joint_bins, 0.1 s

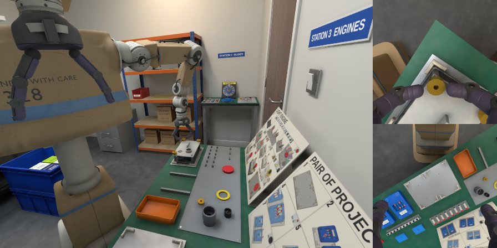R joints 133 -10 -91 86 -83 43 98, 284 10 1228, 0 0 -100, 0 100 0, 126, tips 0 -74 146, 0 74 147. L joints -18 97 -98 109 26 -10 -27, -65 553 845, 0 0 -100, 35 94 0, 27, tips 0 22 130, 0 -22 130. Torso joints 609. Base. Camera 674 -28 1287, -72 60 -34, 66 75 -7

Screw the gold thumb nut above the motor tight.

128 128 128 128 128 128 128 255 128 128 128 128 128 128 128 128 128 128 128 128 128 51 128 125 128 128 130 128 128 128 128 128
